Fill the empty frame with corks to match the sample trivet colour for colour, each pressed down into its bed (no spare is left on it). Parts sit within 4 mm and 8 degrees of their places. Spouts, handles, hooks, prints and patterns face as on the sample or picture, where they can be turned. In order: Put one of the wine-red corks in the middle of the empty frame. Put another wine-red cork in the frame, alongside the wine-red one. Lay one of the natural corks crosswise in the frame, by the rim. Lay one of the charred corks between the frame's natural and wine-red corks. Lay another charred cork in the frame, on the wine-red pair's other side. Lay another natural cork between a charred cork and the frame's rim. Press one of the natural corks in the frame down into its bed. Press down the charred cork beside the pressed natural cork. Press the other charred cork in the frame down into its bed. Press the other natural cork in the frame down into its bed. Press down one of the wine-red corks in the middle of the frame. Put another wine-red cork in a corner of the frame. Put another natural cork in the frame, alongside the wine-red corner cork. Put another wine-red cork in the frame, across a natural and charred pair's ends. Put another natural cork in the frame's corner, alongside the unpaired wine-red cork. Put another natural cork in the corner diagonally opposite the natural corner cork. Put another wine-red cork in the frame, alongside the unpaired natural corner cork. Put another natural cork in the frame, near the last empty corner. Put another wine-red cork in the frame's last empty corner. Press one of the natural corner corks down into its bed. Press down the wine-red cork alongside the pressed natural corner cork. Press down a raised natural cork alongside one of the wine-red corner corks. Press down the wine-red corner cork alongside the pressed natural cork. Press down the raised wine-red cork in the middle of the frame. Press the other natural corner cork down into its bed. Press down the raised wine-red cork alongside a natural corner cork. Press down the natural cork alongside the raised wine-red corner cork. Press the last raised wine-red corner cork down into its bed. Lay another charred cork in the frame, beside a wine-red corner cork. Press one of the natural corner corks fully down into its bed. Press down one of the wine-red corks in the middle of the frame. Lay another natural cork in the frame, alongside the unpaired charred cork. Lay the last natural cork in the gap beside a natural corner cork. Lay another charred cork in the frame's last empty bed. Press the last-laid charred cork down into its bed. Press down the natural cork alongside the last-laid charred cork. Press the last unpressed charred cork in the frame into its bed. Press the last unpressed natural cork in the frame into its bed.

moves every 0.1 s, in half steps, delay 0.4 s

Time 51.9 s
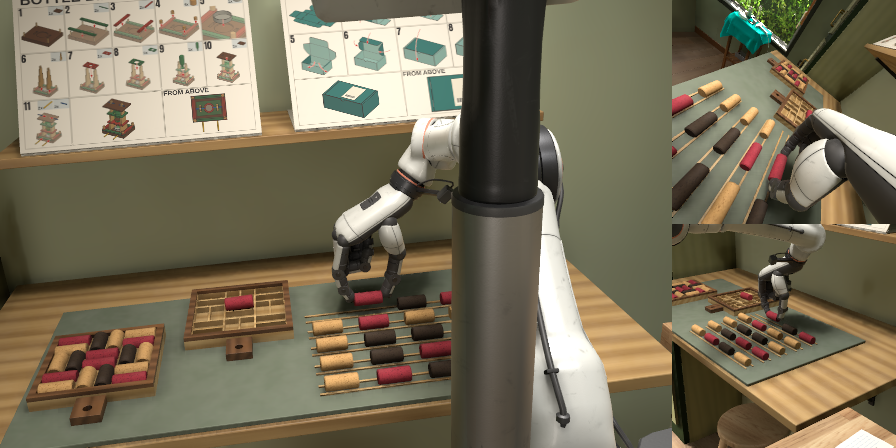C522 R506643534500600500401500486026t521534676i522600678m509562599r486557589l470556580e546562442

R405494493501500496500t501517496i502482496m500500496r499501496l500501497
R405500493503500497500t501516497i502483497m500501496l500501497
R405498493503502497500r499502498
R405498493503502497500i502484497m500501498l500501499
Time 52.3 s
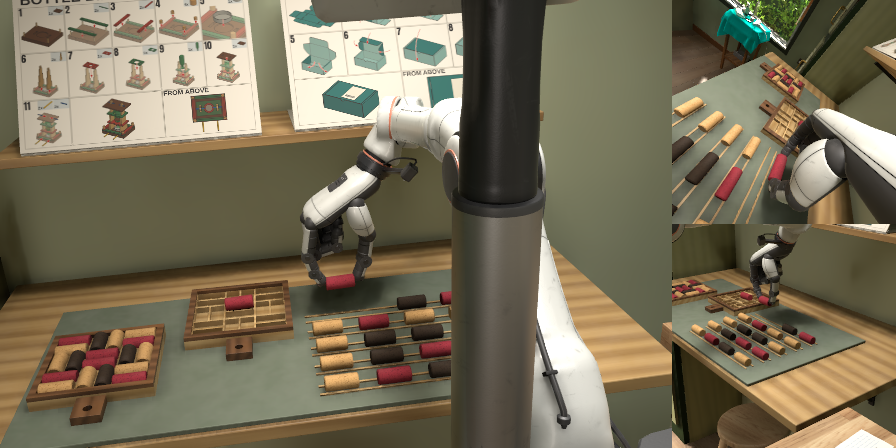C522 R491635533504600501401504487027t521533676i521600678m509562594r486558584l470558576e540562441

R406500496503500497500t501514497i502485497m500501499r500502499
R413504494503500497500t501513498i502487498r500502499
R423504496t500511498i501489498
R439502497503500499500
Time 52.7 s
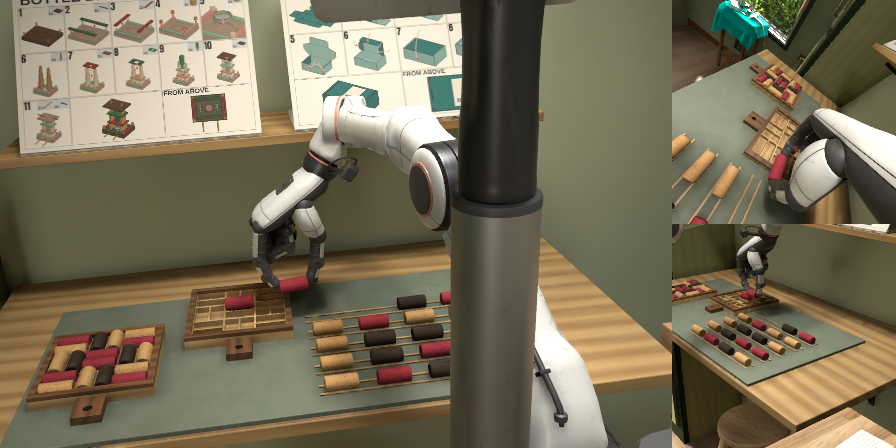C522 R470635532509600501401509488027t521533676i521600678m509563590r486559580l469559573e531565443

R458502498t501509498i501490498
R480502497i501491498
R496500499t501508499
Rt500510498
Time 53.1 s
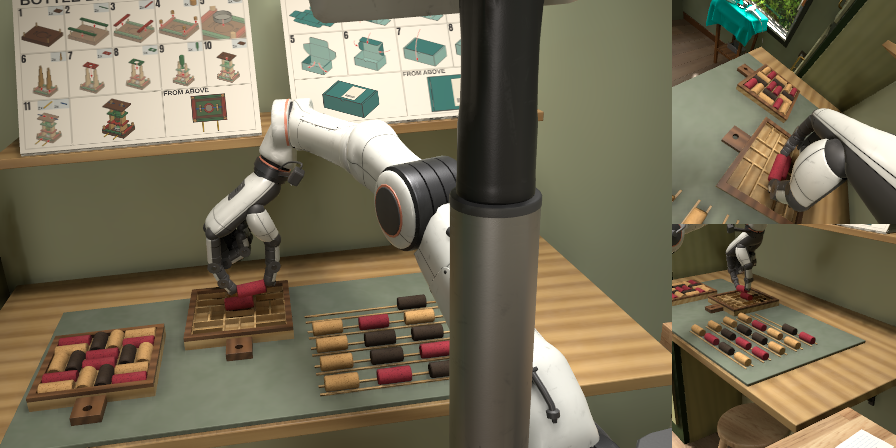C522 R450636532512599502402513488028t521533676i521600678m509564589r486561579l469560572e520573446

Rt501513498i502487498
Rt501516497i502486497
Rt501517497i502484497
R503502499t501515497i502485497
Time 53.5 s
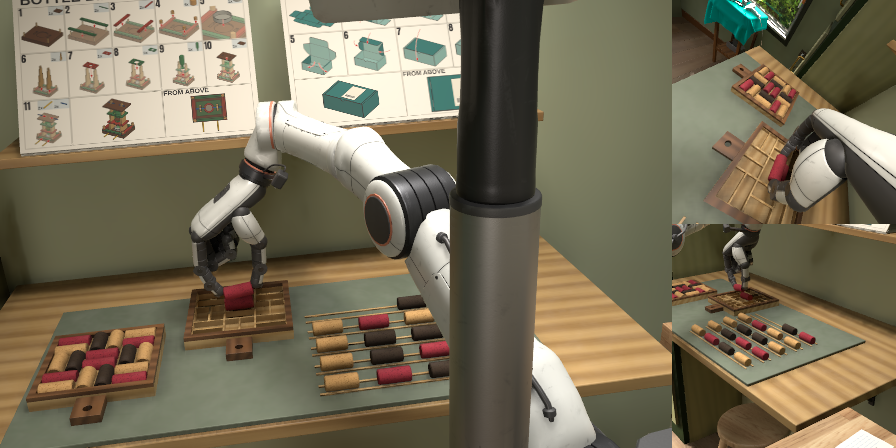C522 R447636531512599503402512488029t521532676i521600678m509564589r486561579l469560572e518574447

R503526499
R501548498499500502500t501513497i501487497
R499542497t501513498
R501522498
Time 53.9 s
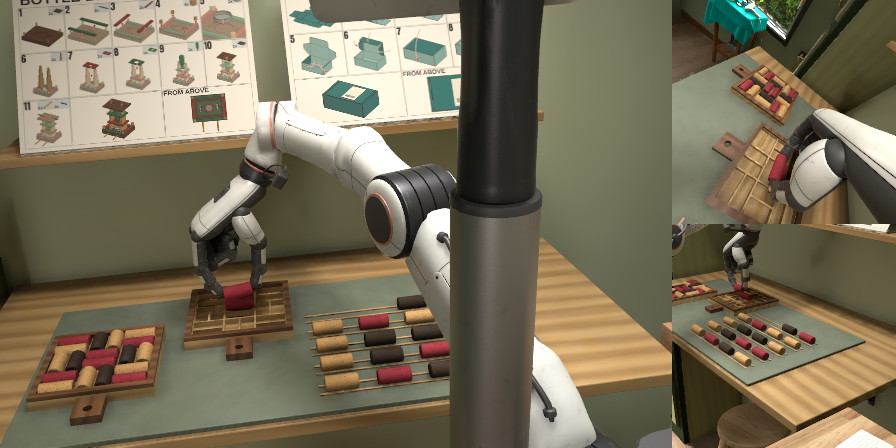C522 R447636531512599503401512488028t521533676i522600678m509564589r486561579l469560572e518574447

R499506497501500504500
R496500499500500506500
R498498499
Rt501513498i502489498
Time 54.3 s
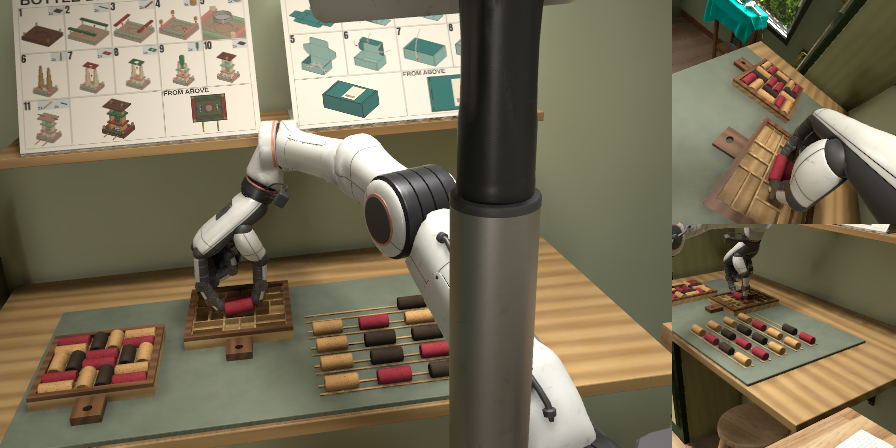C522 R447645531511599502401512488028t521532676i521600678m509564589r486561579l469560572e518574447

hold
hold
R505500498500500511500t500507499i500495499
R507500498500500519500t500501500i499500500
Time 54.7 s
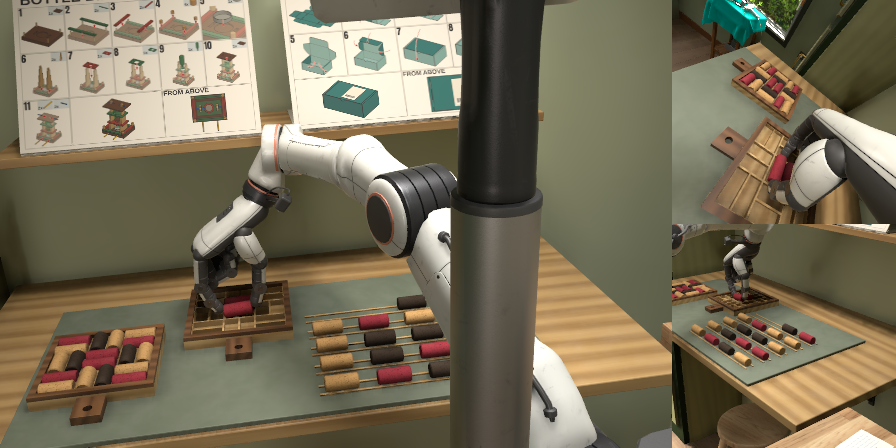C522 R446645531509600502401509488029t521532677i521599678m509564589r486561579l469560572e519574447

R509500499499500515500t500499500i499501500
Rt500498500i500501500
Rt500498500i500502500
R503494499t500498500i500503500
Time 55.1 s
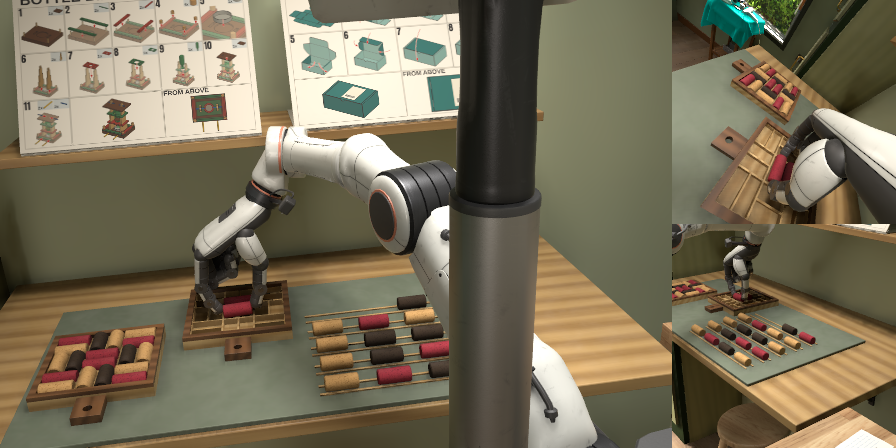C522 R446646531504600502401504488029t521531677i522600678m509564589r486561579l469560572e520573446

R504470499t500494500i500507500m500498506r500498505l501497503
R513448498m500499508l500498504
R538456488t500497500m500499508r500497510l501497508
R563478478498500499500i500502500m500500509l500499505
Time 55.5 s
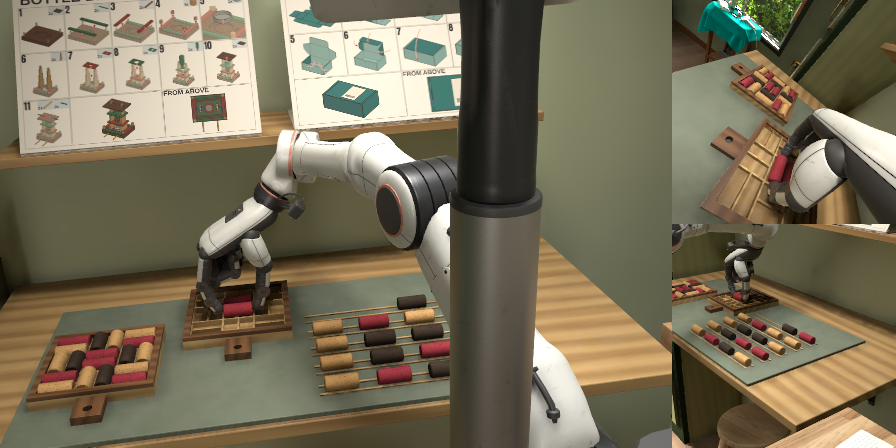C522 R446646531500600502401500488033t521528677i521602678m509564589r486561579l469560572e522572446

R581492470m500499508r500500505
R590496469498498499500r500500503l501500502
R595500466m500500503r500500503l501500502
R598504465496498499500l501500502
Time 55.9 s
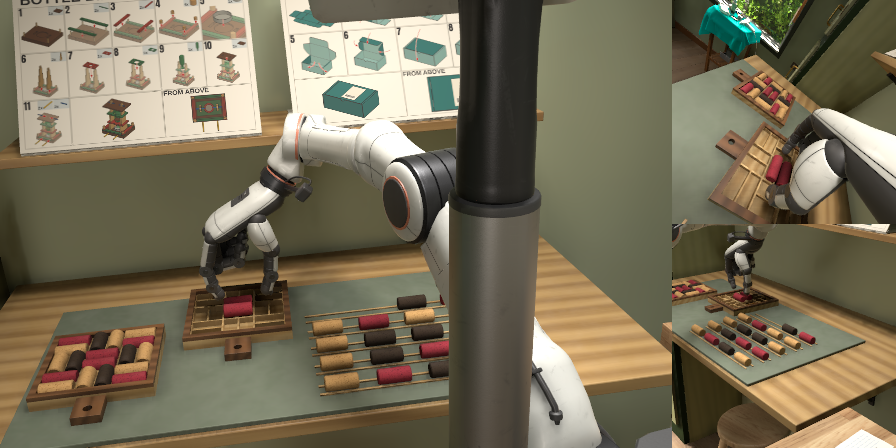C522 R451638530500600502401500488040t521524677i521608678m509563598r486558587l469556579e524569444

R590506469r500500502l500500502
R578510473l500500502
R559512477497498497500
R545510482l501499501
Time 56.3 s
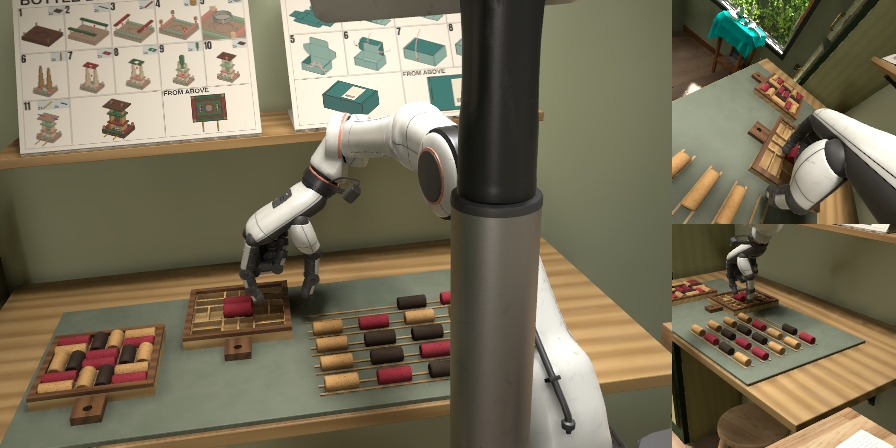C522 R473638522499600501401499487040t521524677i521609678m509562605r486558593l470556582e536557433

R522506491
R508500496
hold
hold
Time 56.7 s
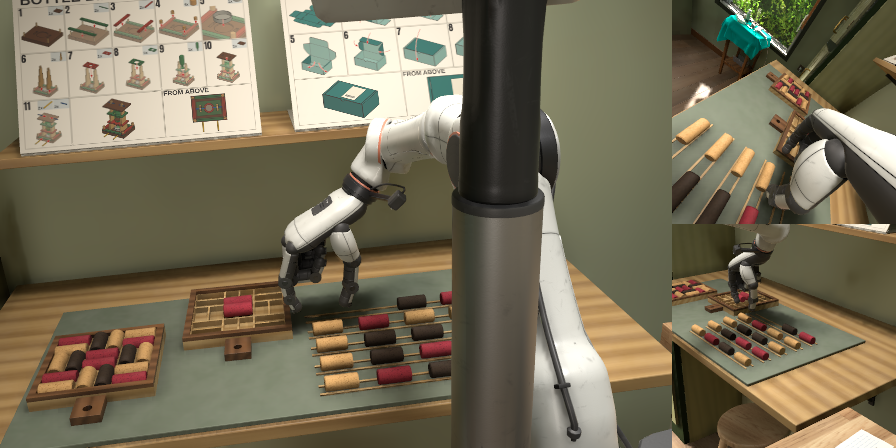C522 R487640517499600501401500486040t521524677i521609678m509562605r486558594l469556584e541553428

hold
R501522498t500504500i500498500
R500544500t500507500i500495500
R500542500
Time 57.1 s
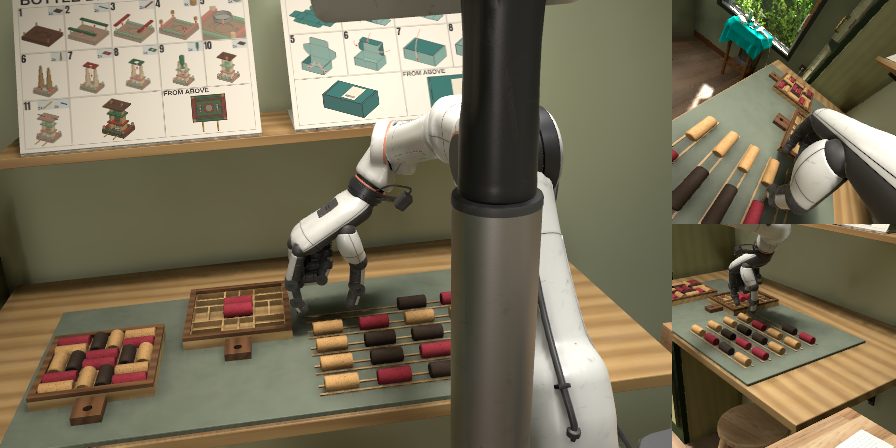C522 R487641517500600500401500486040t521524677i521609678m509562605r486558594l470555584e541553428

R501522498t500506499i500496500
R501508496i500496500
Rt500503500i500496500
R503500499t500499500i500499500
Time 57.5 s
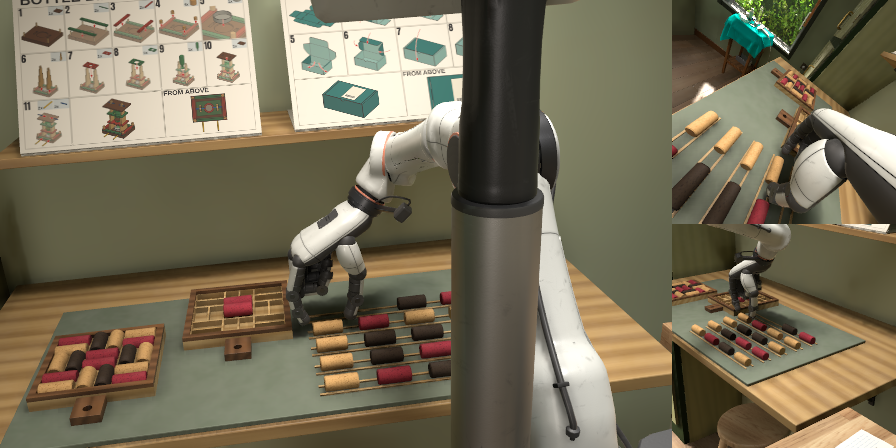C522 R487648517501600499401500486033t521529677i521605678m509562605r486558594l470555584e540554430

R503496499t502514497i502486497m500500498r500500498l500501498
R503478499t503528493i504473493m500499495r500500496l501500496
R500460500500504500500t503534490i504468491r500500496l501501496
R496454501500514500500t503531491i504470491m500500495r500500496l501501496
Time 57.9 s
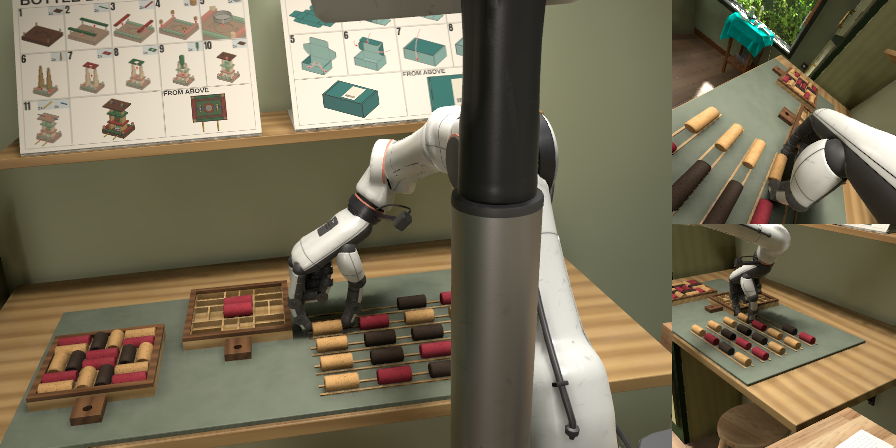C522 R487649517500600500401500486029t521532677i521603678m509562605r486558594l470555584e540554430

R487460502498526499500t503530492i503470492m500500495r500500496l501501496
R473464503499534497500t502528493i503472493r500500496
R463468508499536497500t502526493i502474493m500500496r500501496l500501497
R454474509499536497500t502523494i503477494m500500496r499501496l500501497
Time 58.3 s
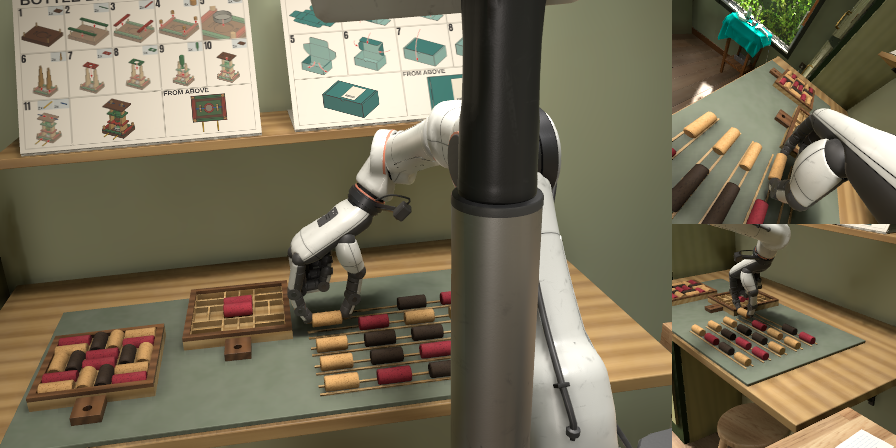C522 R487643517500600500400500491025t521535676i522601677m509561600r486557589l470556580e541553428

R451482512501538498500t502520496i503480496m500500496r499501496l500501497
R449490511501538498500t502518496i503482496m500501496r499501496l500501497
R449494511501538498500t502517497i502483497m500501497
R449498511501538498500t501516497i501484497m500502498r500502498l500501498
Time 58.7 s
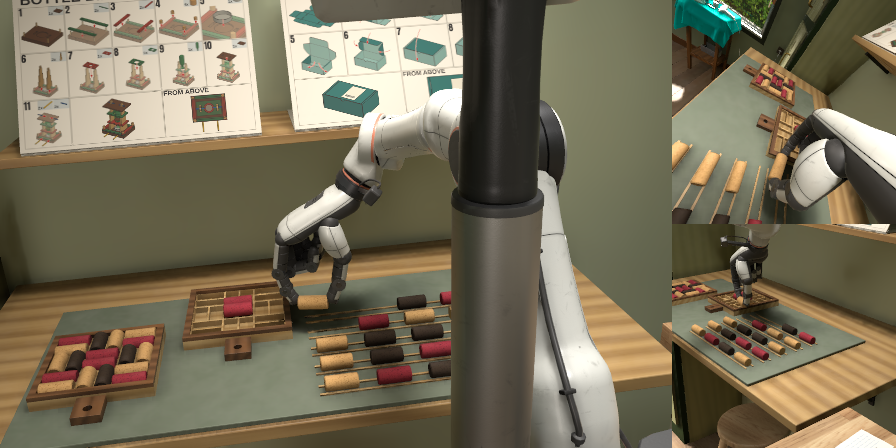C522 R481636519502600497401502514025t521534676i521601677m509562595r486558585l470557576e540551424

R447498511501536498500m500502498l500501499
R447498511501536498500t501515497i502485497r500502499
R448498513503538499500t501513497i502487497
R448496513503538499500t501512498i502488498
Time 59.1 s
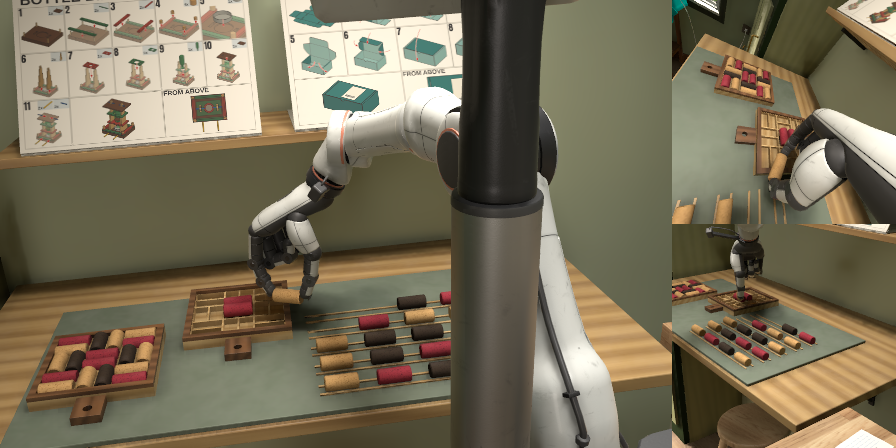C522 R470635522504600495409505542026t521534676i522601678m509563590r486559581l469559573e537550421

R449498511501536498500
R449500511501536498500t501514497i501486497
R449500511501536498500
R448498513501538498500
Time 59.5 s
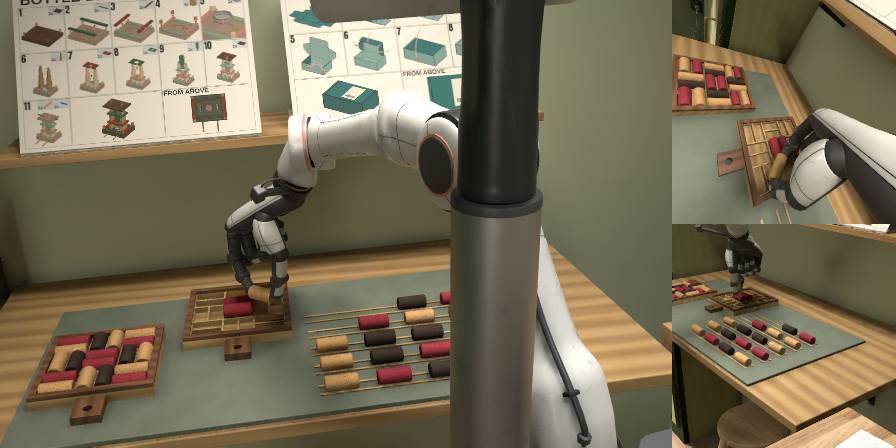C522 R458635525504600493425507565028t521534676i522601678m509564589r486560580l469560572e532551421

R448500513499538497500
R449500511499538496500
R451502512501536496500
R454502511501534498500
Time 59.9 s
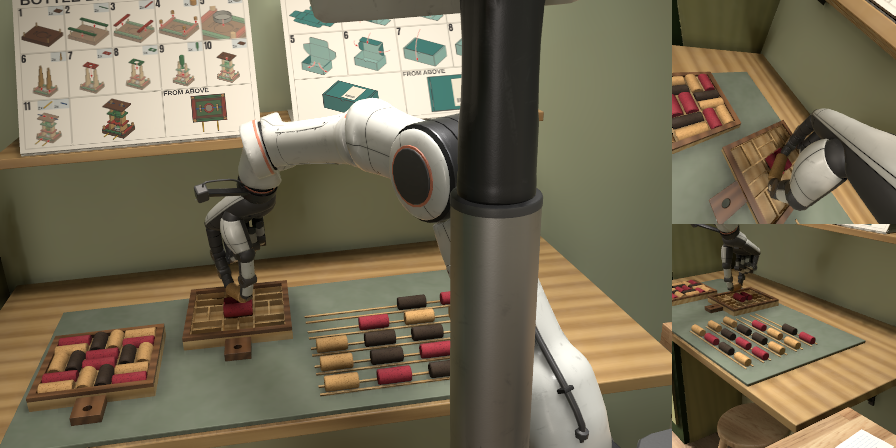C522 R445635528503599490449510586028t521534676i521601678m509564589r486560580l469560572e523555424

R461502509499530497500
R470502506501522498500
R479500505501516498500
R491498501500508500500
